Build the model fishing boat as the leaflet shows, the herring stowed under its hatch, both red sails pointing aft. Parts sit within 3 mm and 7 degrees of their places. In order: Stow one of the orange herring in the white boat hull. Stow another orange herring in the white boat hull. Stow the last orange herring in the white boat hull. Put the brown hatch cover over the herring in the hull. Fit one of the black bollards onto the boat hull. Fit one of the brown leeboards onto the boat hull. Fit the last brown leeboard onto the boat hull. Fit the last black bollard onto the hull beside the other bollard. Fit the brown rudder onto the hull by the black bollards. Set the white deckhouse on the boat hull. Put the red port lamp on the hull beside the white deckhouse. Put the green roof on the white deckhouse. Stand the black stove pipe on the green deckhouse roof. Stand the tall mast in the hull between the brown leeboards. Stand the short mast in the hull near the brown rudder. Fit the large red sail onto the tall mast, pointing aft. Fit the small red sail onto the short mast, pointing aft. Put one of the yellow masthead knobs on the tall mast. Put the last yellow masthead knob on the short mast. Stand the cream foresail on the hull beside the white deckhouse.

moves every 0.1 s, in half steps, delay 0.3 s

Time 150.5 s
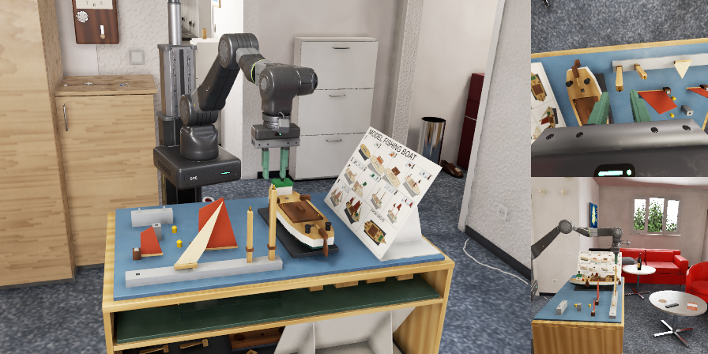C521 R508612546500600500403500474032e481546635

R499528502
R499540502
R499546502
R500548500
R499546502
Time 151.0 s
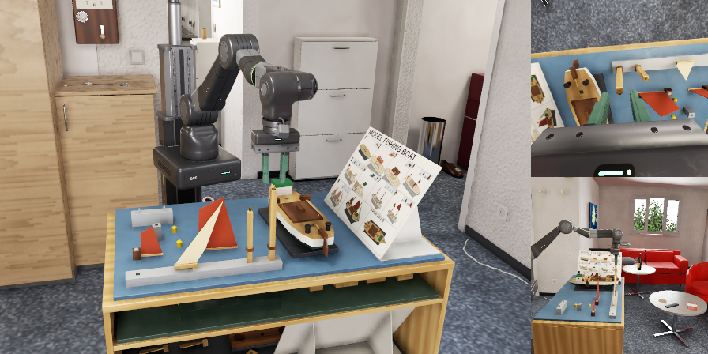C521 R508617546500600500403500474032e481547635

R499536502
R499524502
R499510502
hold
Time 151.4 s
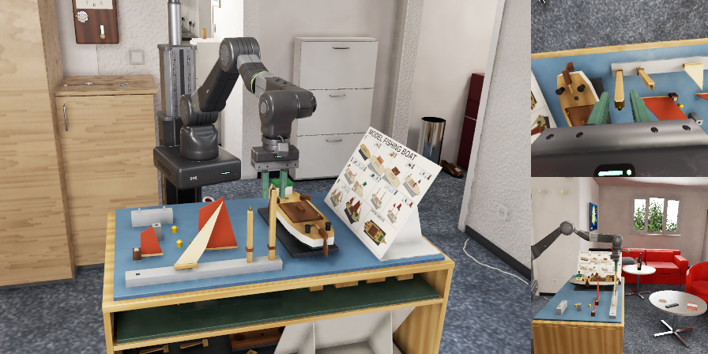C521 R508628546500600500403500474032e481549633

hold
R501498503500502500468
hold
hold
hold
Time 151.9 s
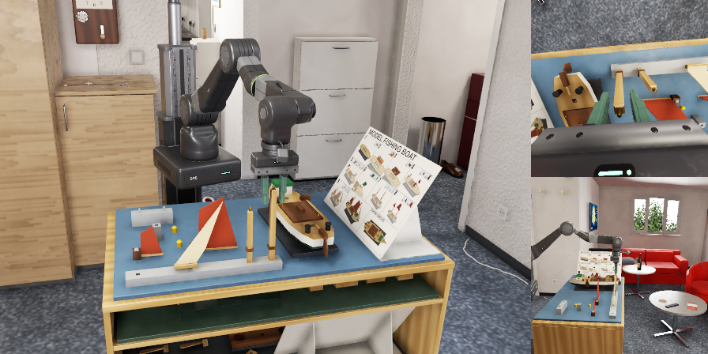C521 R508630546500600500403500474032e482550633

hold
hold
hold
hold
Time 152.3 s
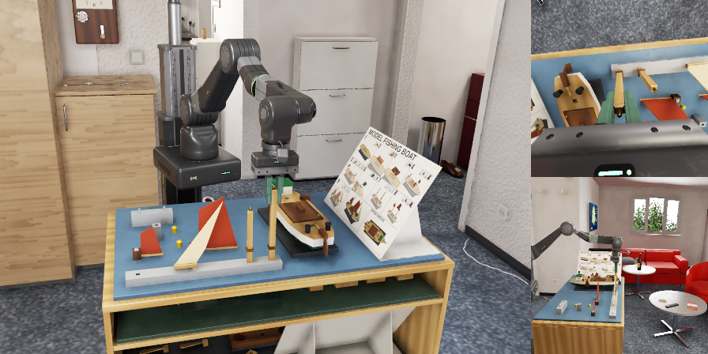C521 R508630546500600500403500475013e482550633

R498482503
R498462503
R500448509
R503442523500498500500
R510442554
R514444584500498500500
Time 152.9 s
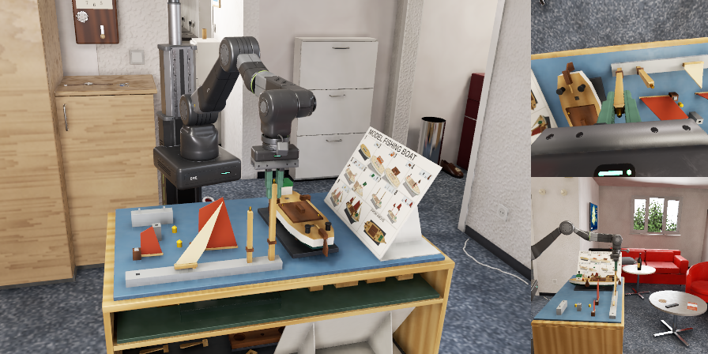C521 R508625546500600500403500475013e481548633

R518448605500498500500
R520454618500498500500
R520462622502496501500
R520466622502496501500
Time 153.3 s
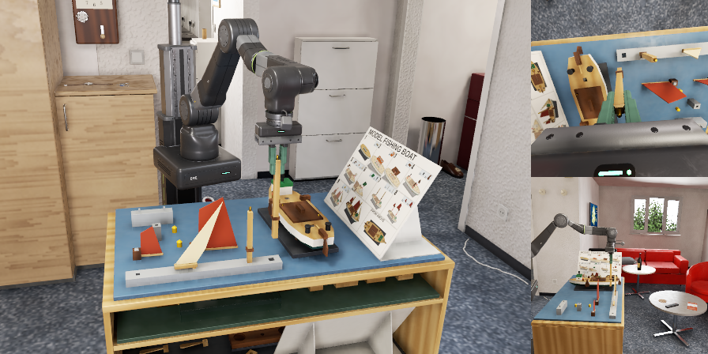C521 R510614557500600500404500474013e480536644

R522472623
R521478625500498500500
R520488618500496500500
R518498605502496501500
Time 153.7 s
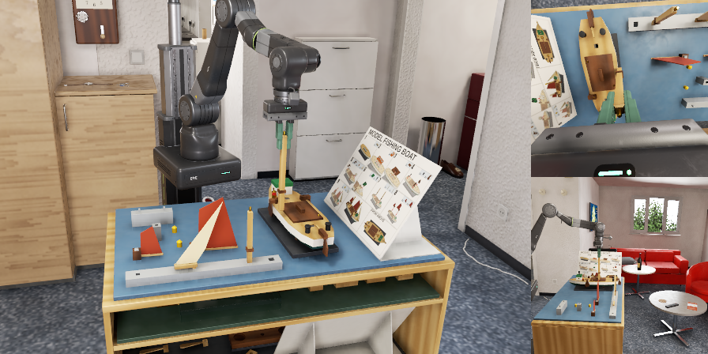C521 R515605584500600499404500471013e476520664

R513512581
R508522558
R504526530
R500526509501498498500
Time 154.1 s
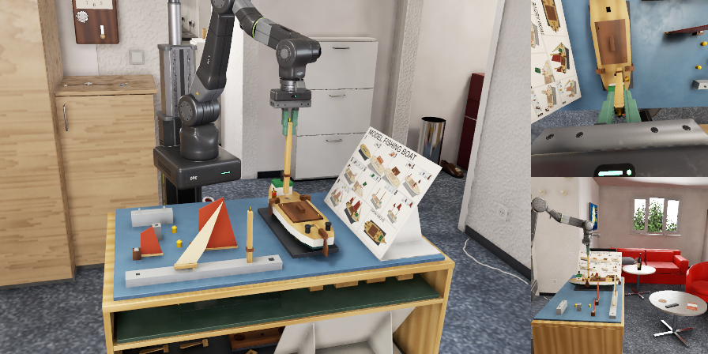C521 R520603612499600499405499469013e472511682

R497518501
hold
R499498502
hold
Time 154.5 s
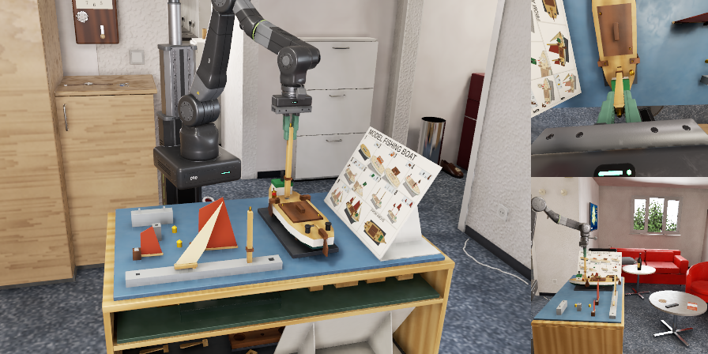C521 R521609617500600500405500468013e472510685

hold
R499500502
R500504500
R500506500
R497508501
R497508501
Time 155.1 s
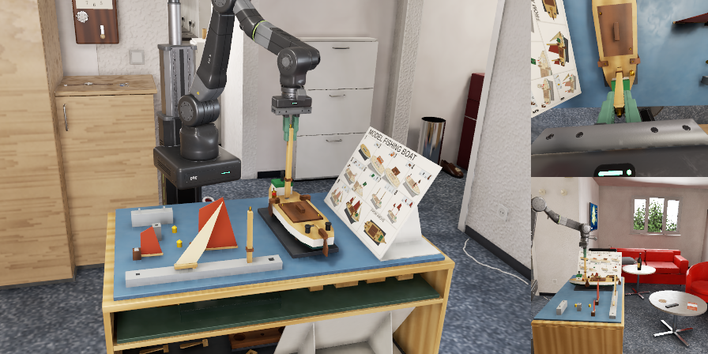C521 R521609617500600500405500468013e472510684

R499508502
R499508502
R499510502
R497510501
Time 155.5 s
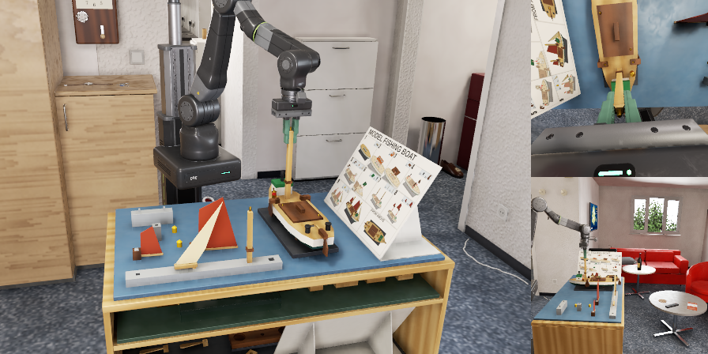C521 R521611617500600500405500468013e473510683

R497508501
R499508502
R499508502
R499508502
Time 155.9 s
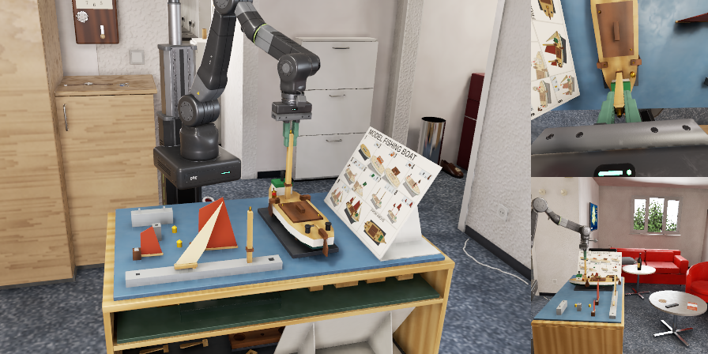C521 R521614617500600500405500468013e473511683

R497508501
hold
R499500502
hold
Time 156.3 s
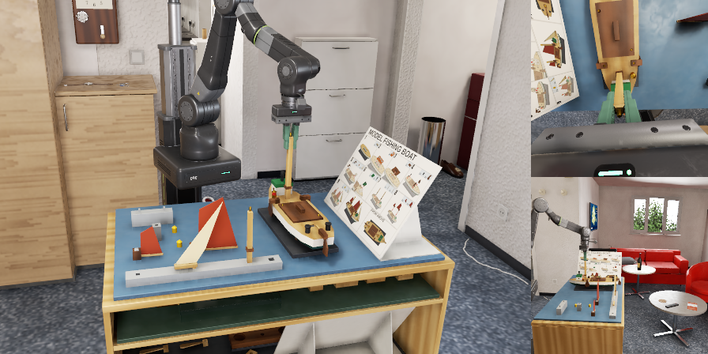C521 R521616617500600500405500468013e474511682

hold
R497500501500500500511
hold
hold
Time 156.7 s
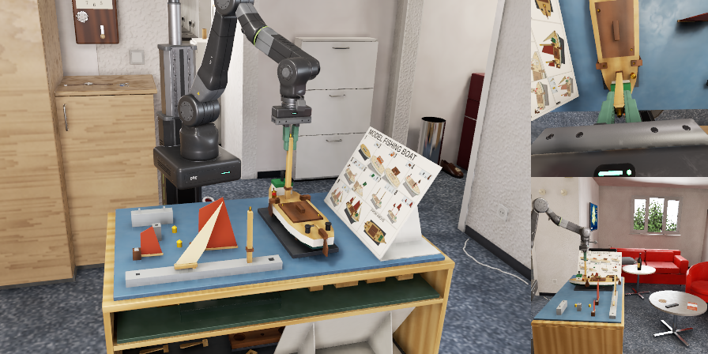C521 R521616617500600500405500468013e474511682

R499500502
R499496502
R499482502
R497466501
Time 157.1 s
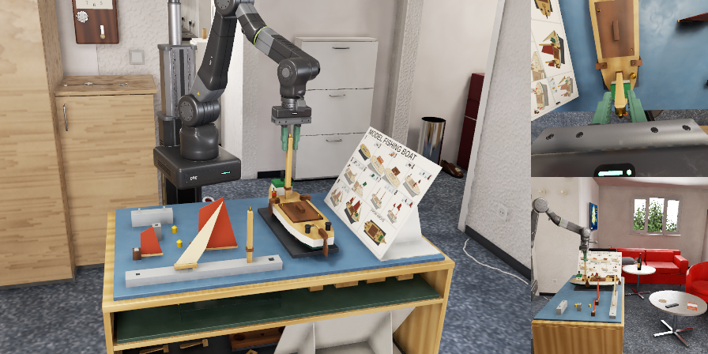C521 R521617617500600500405500468024e474511682

R496446502
R497434501501500498506
R496438495
R491452483500502500500
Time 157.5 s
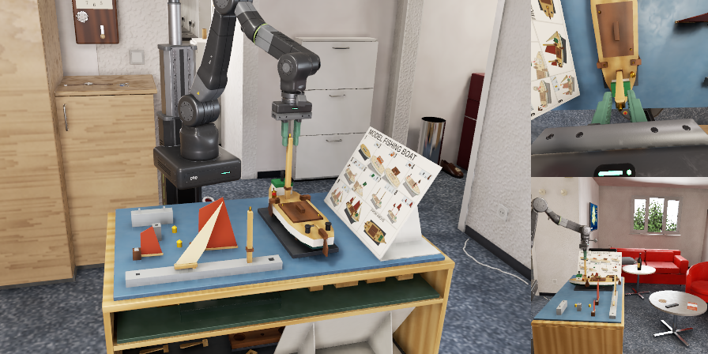C521 R521612617500600500405500468024e473511683

R483470458
R473486430500502500500
R466500407500502500500
R458512396500502500500
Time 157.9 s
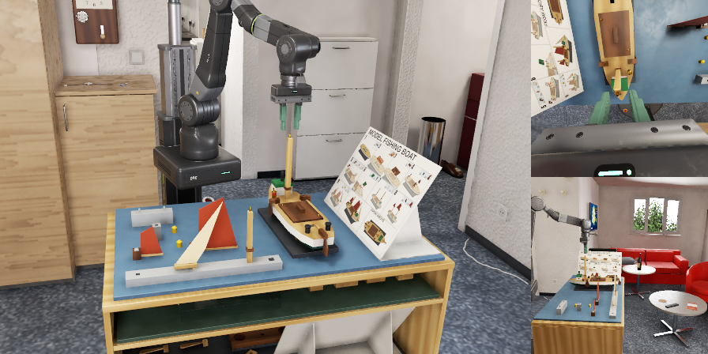C521 R520599614500600500405500469030e470509685

R457520390500502500500
R457524390499504502500
R457528393497504501500
R459532394
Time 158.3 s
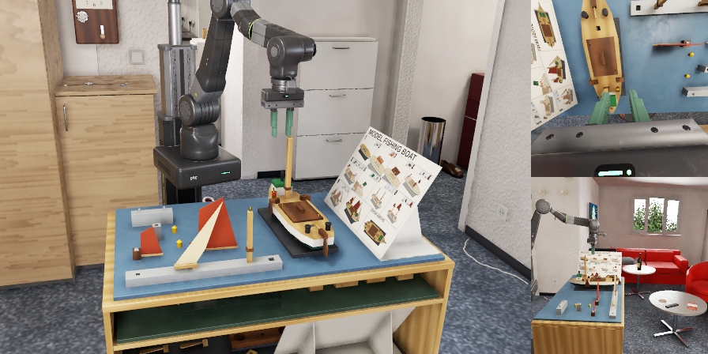C521 R513600596500600501405501470030e472513674

R458536396498502499500
R460542397
R463546403497502501500
R466548414497502501500
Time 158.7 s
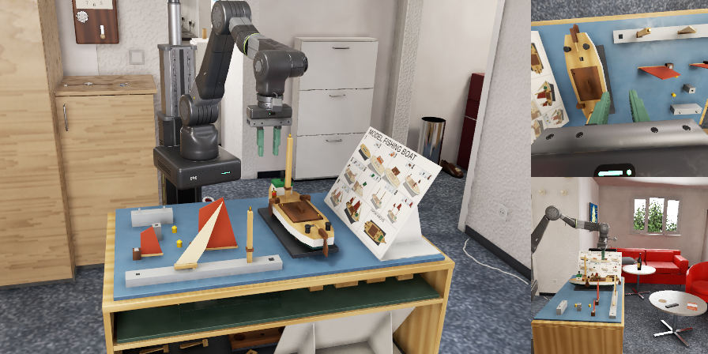C521 R504606571500600500404500472030e474524655

R475548435498502499500
R482548455498502499500
R492538477
R499528495
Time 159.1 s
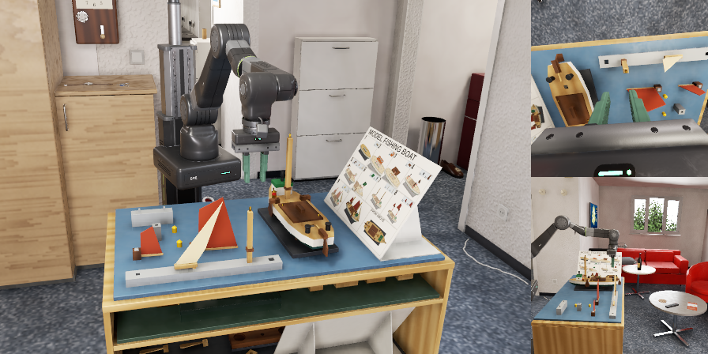C521 R496616549500600500403500474030e474540637

R501514503
hold
hold
R499512502
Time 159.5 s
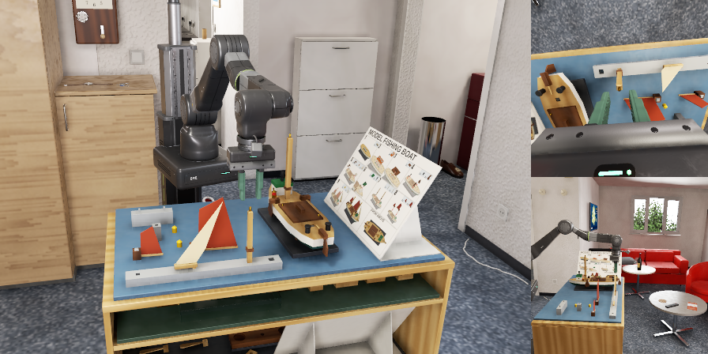C521 R493626542500600500403500475030e474547631

R499528502
R499540502
R501546503
R501548503
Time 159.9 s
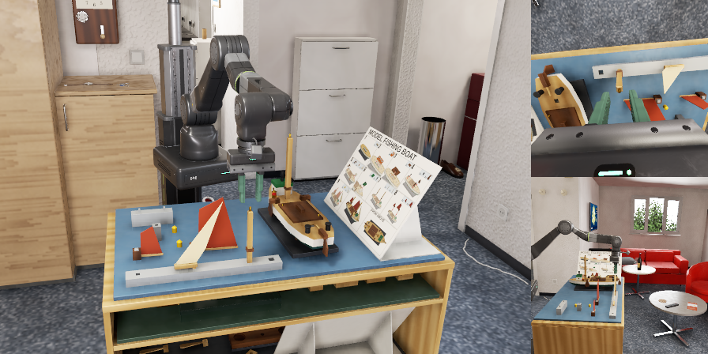C521 R493628542500600500403500475030e474547631

R501544503
R498534503
R499522502
R499510502
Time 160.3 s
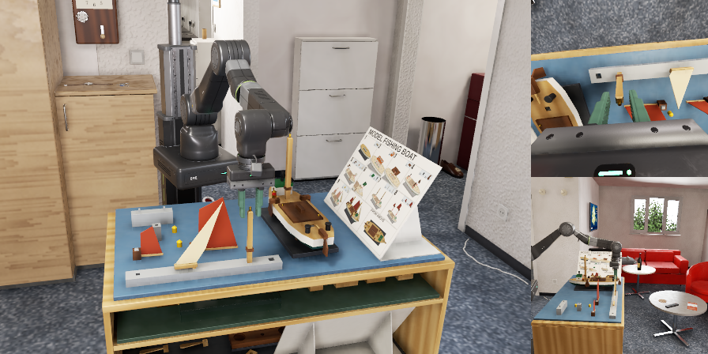C521 R493639542500600500403500475030e475550629

hold
hold
R501498503500502500470
hold
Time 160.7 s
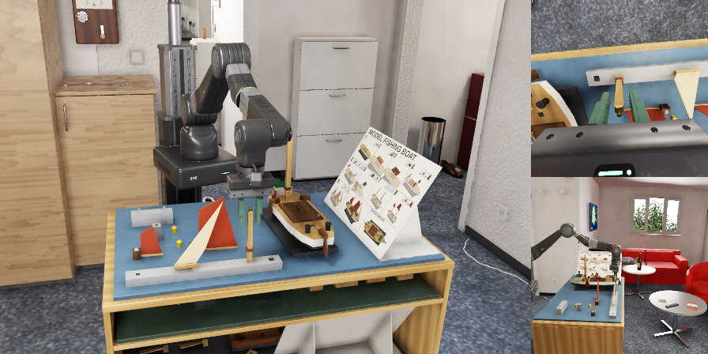C521 R493644542500600500403500475030e475552628

hold
R499498502
hold
hold
hold
